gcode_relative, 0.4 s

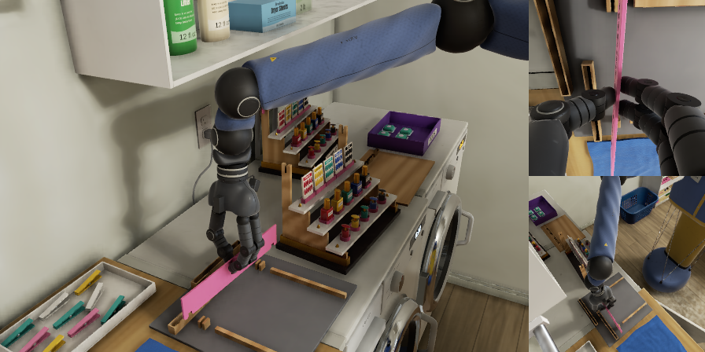R 946 146 95, -4 14 -99, -100 7 5, 0, tips 0 -11 176, 15 10 178, -15 10 177. Camera 431 815 720, 48 -75 -46, -85 -53 -4

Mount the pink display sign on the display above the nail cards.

G91 G1 X-2.1 Y-31.8 Z54.9 A0.0 B-0.5 C-25.2 S0.0
